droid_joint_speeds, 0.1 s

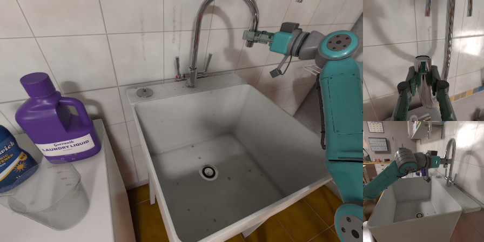R joints 55 30 96 55 -58 -42, 877 -533 1077, 98 -18 -7, 18 98 0, 21. Camera 705 86 1222, 41 -62 -67, -80 -60 6

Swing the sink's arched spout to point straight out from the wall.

[-0.27, -0.35, 0.61, -0.85, 0.24, 0.69, 1.00]
